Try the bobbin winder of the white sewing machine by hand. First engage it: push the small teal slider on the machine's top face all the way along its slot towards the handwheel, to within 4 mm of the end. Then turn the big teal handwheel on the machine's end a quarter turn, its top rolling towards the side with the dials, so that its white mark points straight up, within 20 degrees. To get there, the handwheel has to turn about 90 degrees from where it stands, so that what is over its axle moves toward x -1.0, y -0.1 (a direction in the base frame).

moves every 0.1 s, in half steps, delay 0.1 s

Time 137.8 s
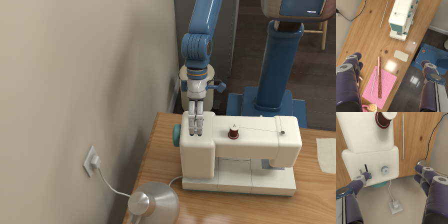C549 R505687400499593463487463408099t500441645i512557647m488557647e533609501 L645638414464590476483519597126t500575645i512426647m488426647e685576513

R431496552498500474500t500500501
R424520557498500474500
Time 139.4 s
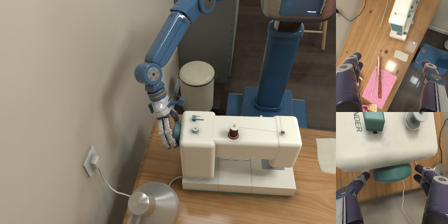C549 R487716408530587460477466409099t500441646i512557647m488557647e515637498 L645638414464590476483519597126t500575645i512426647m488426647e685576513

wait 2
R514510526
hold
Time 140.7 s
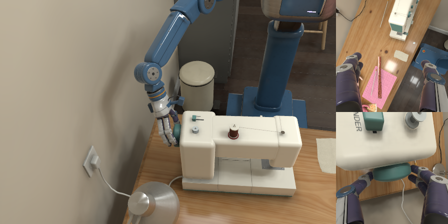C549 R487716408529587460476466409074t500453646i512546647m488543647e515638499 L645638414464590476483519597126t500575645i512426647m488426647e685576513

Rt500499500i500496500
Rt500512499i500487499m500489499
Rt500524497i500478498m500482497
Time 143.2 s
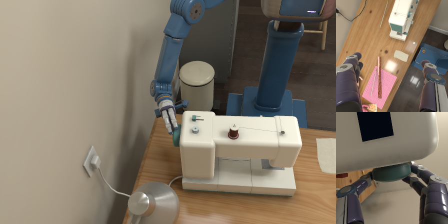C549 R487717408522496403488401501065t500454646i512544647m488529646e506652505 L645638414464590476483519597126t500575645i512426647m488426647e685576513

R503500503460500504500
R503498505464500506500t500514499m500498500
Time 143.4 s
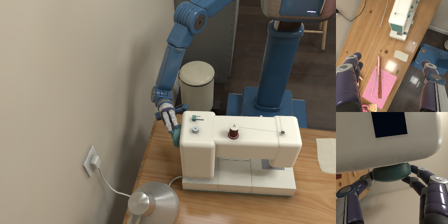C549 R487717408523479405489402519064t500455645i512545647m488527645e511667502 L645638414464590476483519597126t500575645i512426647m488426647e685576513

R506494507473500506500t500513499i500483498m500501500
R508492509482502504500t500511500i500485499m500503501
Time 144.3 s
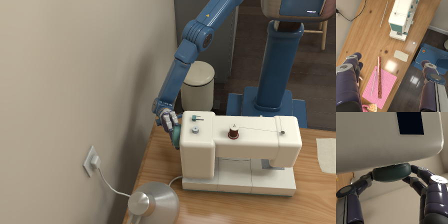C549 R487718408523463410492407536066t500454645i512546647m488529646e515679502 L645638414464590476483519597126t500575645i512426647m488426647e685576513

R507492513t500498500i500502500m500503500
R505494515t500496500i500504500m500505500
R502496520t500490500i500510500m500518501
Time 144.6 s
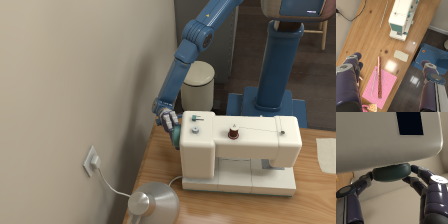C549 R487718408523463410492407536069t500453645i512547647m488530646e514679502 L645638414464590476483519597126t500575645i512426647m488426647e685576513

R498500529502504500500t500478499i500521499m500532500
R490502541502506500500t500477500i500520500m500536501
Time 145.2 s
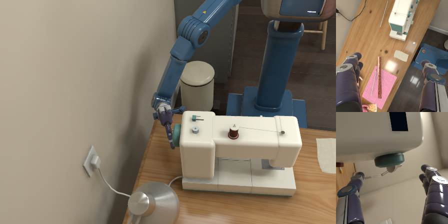C549 R480720419516463409492407536126t500428646i512573647m488571647e511676504 L645638414464590476483519597126t500575645i512426647m488426647e685576513

R441504568502508498500t500498500
R447502558502508500500m500501500
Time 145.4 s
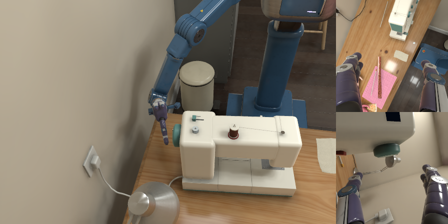C549 R473722427512463408492407536126t500424645i512574647m488574647e507676509 L645638414464590476483519597126t500575645i512426647m488426647e685576513

R459498546500506500500t500501500
R476496530500504500500
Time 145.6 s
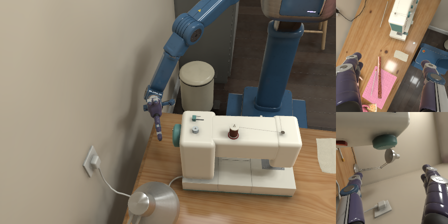C549 R467722432510464407493407536126t500425646i512574647m488574646e505678512 L645638414464590476483519597126t500575645i512426647m488426647e685576513

R493494516
hold
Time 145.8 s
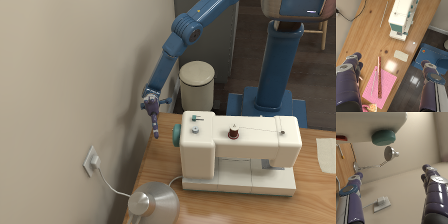C549 R466722433510463407492407536126t500425646i512574647m488574647e505678513 L645638414464590476483519597126t500575645i512426647m488426647e685576513

hold
hold
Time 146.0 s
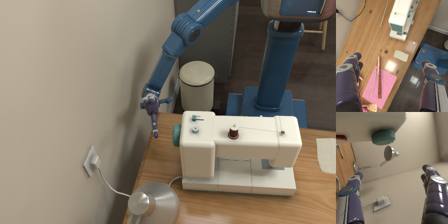C549 R466722433510463407492407536126t500425645i512574647m488574647e504678513 L645638414464590476483519597126t500575645i512426647m488426647e685576513

hold
hold
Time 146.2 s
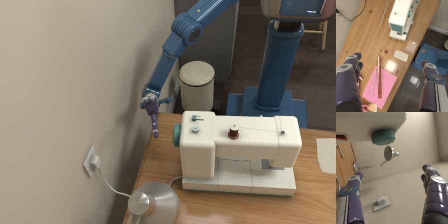C549 R466722433510463407492407536126t500425645i512574647m488574647e504678513 L645638414464590476483519597126t500575645i512426647m488426647e685576513

hold
hold
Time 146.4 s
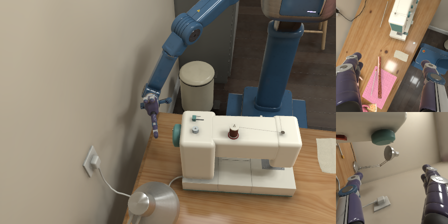C549 R466722433510463407492407536126t500425645i512574647m488574647e504678513 L645638414464590476483519597126t500575645i512426647m488426647e685576513

hold
hold
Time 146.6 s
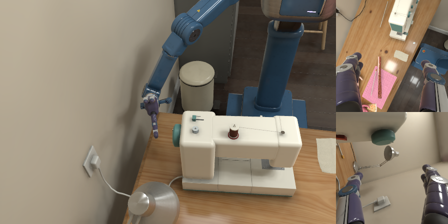C549 R466722433510463407492407536126t500425645i512574647m488574647e504678513 L645638414464590476483519597126t500575645i512426647m488426647e685576513

done
